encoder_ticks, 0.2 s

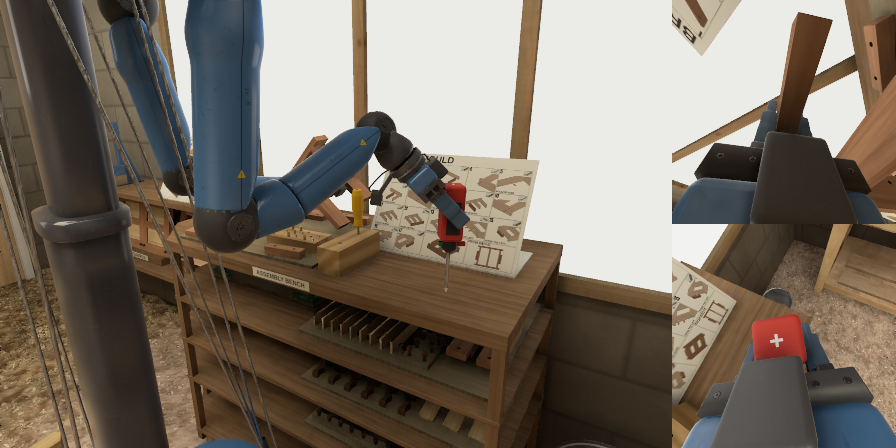R joints 4 -14 130 -27 -81 34, 439 -339 213, 49 -48 -73, -68 -73 2, 46. L joints -13 4 78 -105 -30 -24, 656 191 192, 96 27 0, -18 64 -75, 22. Torso joints 770. Base. Camera -261 -782 455, 63 72 -30, 74 -67 -3
2090,1884,3525,1743,1129,2440,46,1898,2091,2936,856,1708,1770,22,770,0,0,2048

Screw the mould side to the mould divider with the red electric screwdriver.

2030,1904,3560,1786,1044,2347,37,1897,2095,2934,865,1709,1653,0,770,0,0,2048
